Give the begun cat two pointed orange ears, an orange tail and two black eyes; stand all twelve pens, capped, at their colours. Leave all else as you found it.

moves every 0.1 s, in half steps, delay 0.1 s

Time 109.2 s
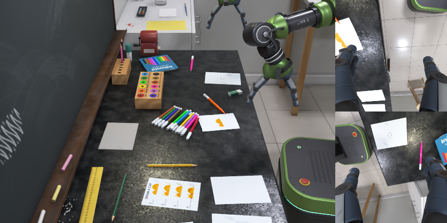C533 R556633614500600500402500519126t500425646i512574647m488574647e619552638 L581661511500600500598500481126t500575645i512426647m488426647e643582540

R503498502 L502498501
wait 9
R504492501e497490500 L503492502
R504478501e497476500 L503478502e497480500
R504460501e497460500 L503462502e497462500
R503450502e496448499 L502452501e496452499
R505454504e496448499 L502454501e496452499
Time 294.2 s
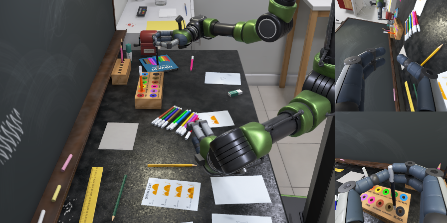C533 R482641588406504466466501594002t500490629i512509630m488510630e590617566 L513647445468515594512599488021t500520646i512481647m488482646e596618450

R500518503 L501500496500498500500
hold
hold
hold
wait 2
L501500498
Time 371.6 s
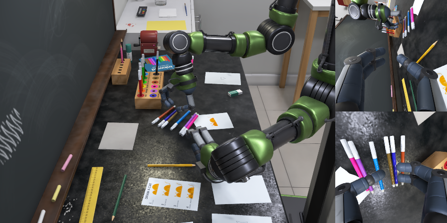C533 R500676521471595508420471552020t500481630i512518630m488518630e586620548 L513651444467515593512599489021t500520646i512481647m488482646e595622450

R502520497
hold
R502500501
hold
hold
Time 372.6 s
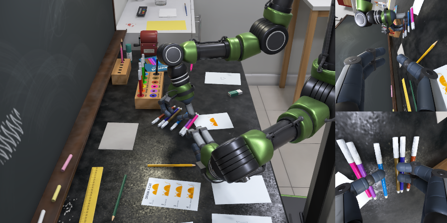C533 R500683520479597513417476550020t500481630i512518630m488518630e580619546 L513651444467515593512599489021t500520646i512481647m488482646e595622450

R496508495
R492504487
R484504471t500497501
R475502457
R471502449t500496502
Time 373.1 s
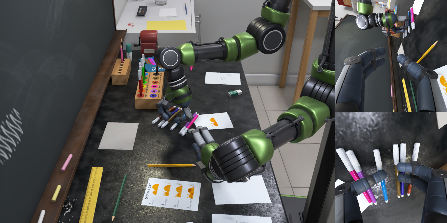C533 R498684517480597513417476550017t500483628i512518630m488518630e577618545 L513651444467515593512599489021t500520646i512481647m488482646e595622450

R471502452
R478502462t500496503
R486502475t500495503
R495494486498500499500
R500488493498500496500t500495503
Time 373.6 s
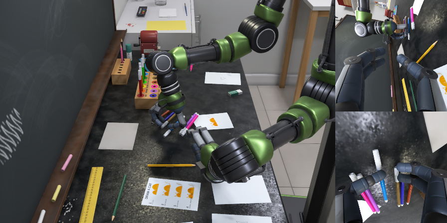C533 R493684508480597513417476550019t500482628i512518630m488518630e570615540 L513651444467515593512599489021t500520646i512481647m488482646e595622450

R502488491494500491500t500496503
R501492486489502485500
R503498480485502477500t500502499
R503502475483500473500t500503498
R502504477483500473500
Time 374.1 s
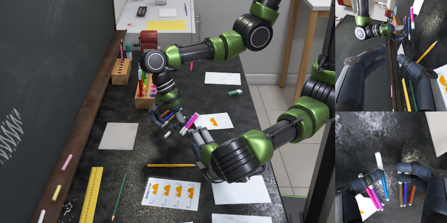C533 R493683504491599506415489552022t500478631i512518630m488518630e565613539 L513651444467515593512599489021t500520646i512481647m488482646e595622450

R503502482485500477500
R504500488487500483500
R504500491493500490500
R504500495496500495500
hold
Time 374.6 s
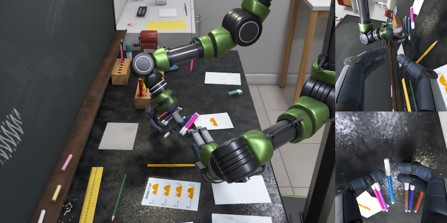C533 R494683500505600497415506552020t500480630i512518630m488518630e556608537 L513651444467515593512599489021t500520646i512481647m488482646e595622450

hold
hold
R506512499497500498500
R510524497496498495500
R510526497496498495500
R506518499
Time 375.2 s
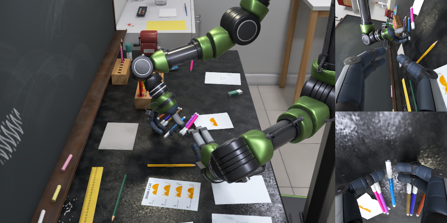C533 R495686500508600495415509551020t500480630i512518630m488518630e554607537 L513651444467515593512599489021t500520646i512481647m488482646e595622450

R503508500
Ri500501501m500501501
Ri500502502m500501502
Rt500501500
hold
Rt500504500i500498502m500498502
Rt500505500i500497502m500497502
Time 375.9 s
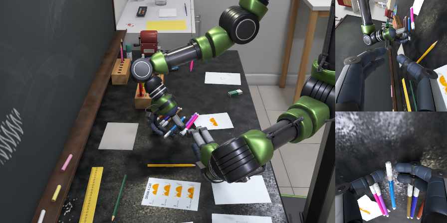C533 R495687500508600495415510551019t500481630i512517629m488517629e553606537 L513651444467515593512599489021t500520646i512481647m488482646e595622450

Rt500505500i500496501m500496501
Rt500505500i500496501m500496501
Rt500505500i500496501m500496501
Rt500505500i500496501m500496501
Rt500499500i500496501m500496501
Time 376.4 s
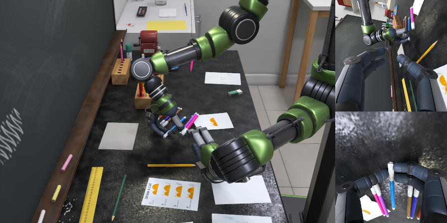C533 R495687499508600495415510551007t500488629i512512630m488512630e553606537 L513651444467515593512599489021t500520646i512481647m488482646e595622450

Rt500501499i500501500m500501500
Rt500503498i500499499m500499499
hold
hold
hold
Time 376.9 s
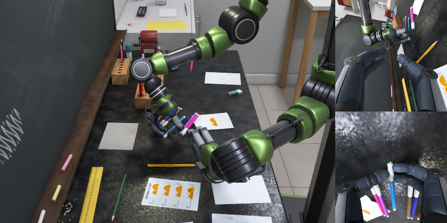C533 R495687499508600495415510551005t500489629i512511629m488511629e553606536 L513651444467515593512599489021t500520646i512481647m488482646e595622450

R504496501499502504500
R504482501497504508500
R505458504494508515500
R502430507491512523500
R497408520484516533500
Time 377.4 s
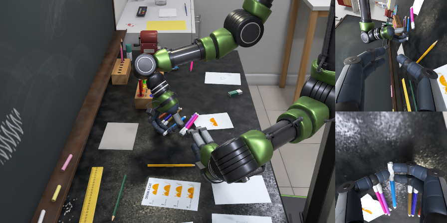C533 R495683499502600492416506554005t500489628i512511630m488511630e557609538 L513651444467515593513599489021t500520646i512481647m488482646e595622450

R489394539476520539500i500498499m500498499
R475398571466522542500
R461412598459522542500
R452426619458520541500
R451434628459520542500
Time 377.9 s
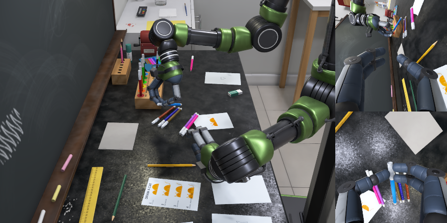C533 R489662512471592473425496566004t500490628i512511630m488511630e576618548 L513651444467515593512599489021t500520646i512481647m488482646e595622450

R456440631461520543500
R460444632464520543500
R466448634465522544500
R472452636465522544500
R480458639467524545500
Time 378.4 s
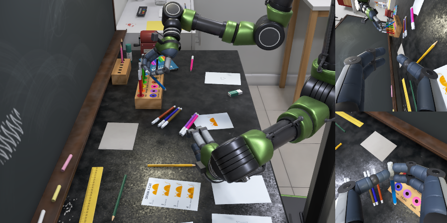C533 R478649541440566456438495578004t500490628i512511630m488511630e584620557 L513651444467515593512599489021t500520646i512481647m488482646e595622450

R486462641467526548500
R495468642470530548500
R505474642472532549500
R513482638473534547500t500501500
R514492629475534544500
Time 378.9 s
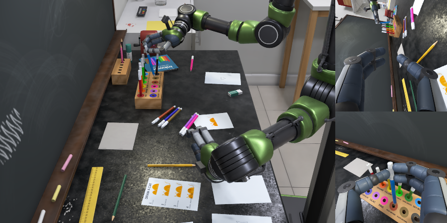C533 R476640572413528460457496590004t500490628i512511630m488511630e588620562 L513651444467515593512599489021t500520646i512481647m488482646e595622450

R497508599482528534500
R476522569488520523500t500502499
R467524535i500498499
R471520513
R482510501
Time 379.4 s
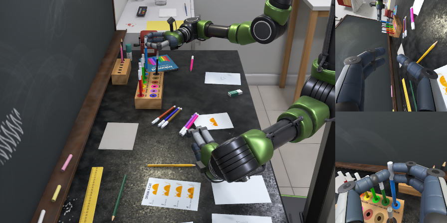C533 R472643590404505472472500596004t500489629i512511630m488511630e586619568 L513651444467515593512599488021t500520646i512481647m488482646e595622450

R494504498
hold
hold
hold
R504504498
R507508498
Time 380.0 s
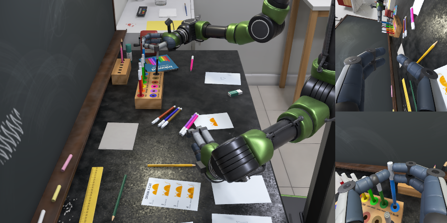C533 R471644590404506473473500596004t500489629i512511630m488511630e584619569 L513651444467515593512599489021t500520646i512481647m488482646e595622450

R507510498
R506510499
R503510500m500498499
R502508501
hold
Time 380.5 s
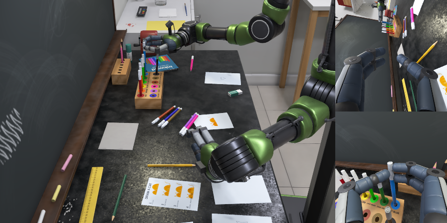C533 R472646590404506473473500596004t500489629i512511630m488511630e584619569 L513651444467515593512599489021t500520646i512481647m488482646e595622450

hold
hold
R505500496503500502500
R506500495505500506500
R510500490510500510500
R512500487512500511500
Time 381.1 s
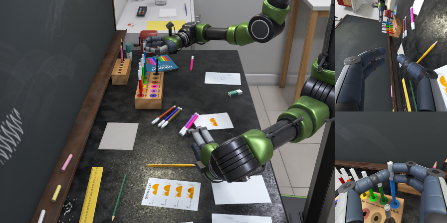C533 R472647590404505473473498596004t500489629i512511630m488510630e584619569 L513651444467515593512599489021t500520646i512481647m488482646e595622450

R515502483513500512500
R515502483515500513500
R515502483515500513500
R513502485515500513500
R514504488512500511500
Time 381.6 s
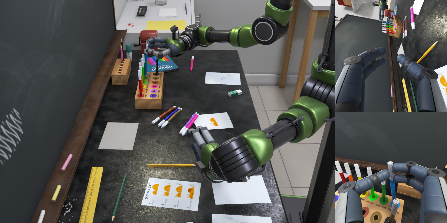C533 R474647587404498473473486595004t500489629i512511630m488510630e587620566 L513651444467515593512599489021t500520646i512481647m488482646e595622450

R510502490511500508500
R505502496506500505500
R499500502
R496502505
R496502505
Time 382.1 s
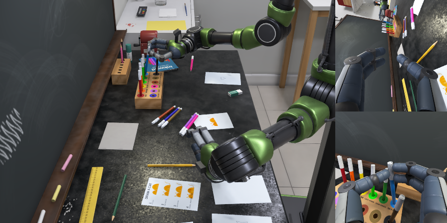C533 R476648585404495473475478594004t500489629i512511630m488510630e589620565 L513651444467515593512599489021t500520646i512481647m488482646e595622450

R499506502
R502506501
R503506500
R502506501
hold
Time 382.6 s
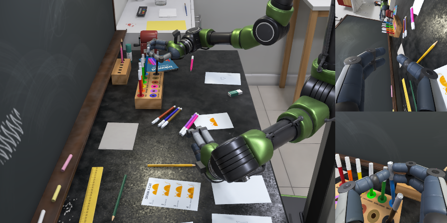C533 R475649586404495473475478594004t500489629i512511630m488510629e587620566 L513651444467515593512599489021t500520646i512481647m488482646e595622450

hold
hold
hold
R499498502497500498500i500497499
R496498505495500494500
R494498505492500491500
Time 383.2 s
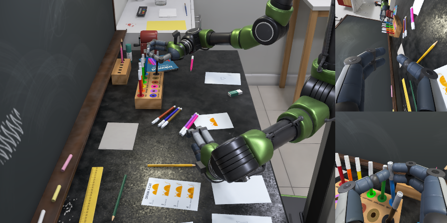C533 R475650586404495473474479594004t500489629i512510630m488510629e587620566 L513651444467515593512599489021t500520646i512481647m488482646e595622450

R492498507490500490500
R492498507490500490500
R494498508490500490500
R494500508490500490500
R494500508490500490500
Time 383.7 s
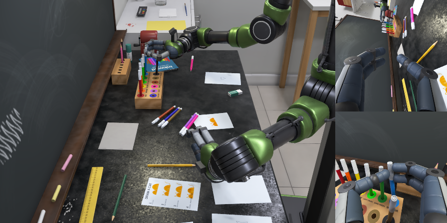C533 R473650588404501473473488596004t500489629i512510630m488510629e585619568 L513651444467515593512599489021t500520646i512481647m488482646e595622450

R493502510490500490500
R493502510492500491500
R492510507492500491500
R495518506493500492500
R498520503
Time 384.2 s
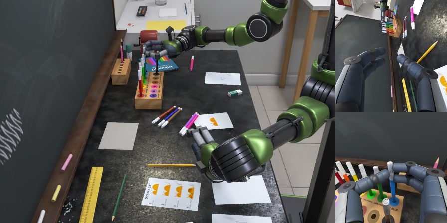C533 R471652590404506473472497596004t500489629i512510630m488510629e583618570 L513651444467515593512599489021t500520646i512481647m488482646e595622450

R498514503498500496500
R500508500
hold
hold
hold
Rt500502500i500498499
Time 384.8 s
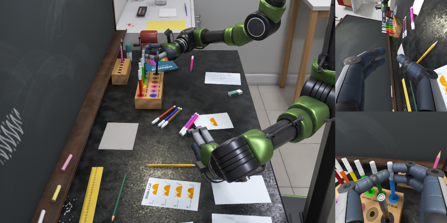C533 R471655590404508473472499596004t500489629i512510630m488510629e581617572 L513651444467515593512599489021t500520646i512481647m488482646e595622450

Rt500501500i500499500m500499500
Rt500499500i500501500m500501500
Rt500498499i500502500m500502500
Rt500496500i500504500m500504500
Rt500495500i500505500m500505500
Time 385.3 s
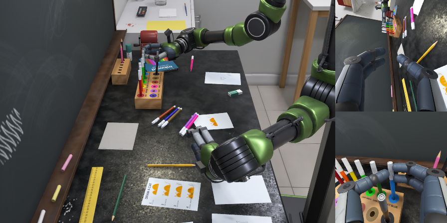C533 R471655590404508473472499596006t500488629i512511630m488511630e581617572 L513651444467515593512599489021t500520646i512481647m488482646e595622450

Rt500494500i500506500m500505500
Rm500504500
Rt500497500m500503501
hold
Ri500501501
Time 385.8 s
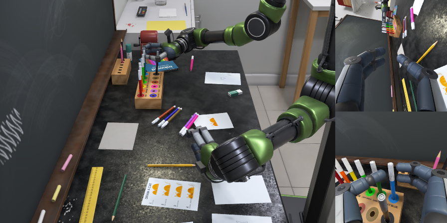C533 R471655590404508473472499596019t500481629i512518630m488518630e581617572 L513651444467515593512599489021t500520646i512481647m488482646e595622450

hold
R503496500
R513480499
R525462496
R537440483508496496500
R542428464519492491500
R537432433533484482500
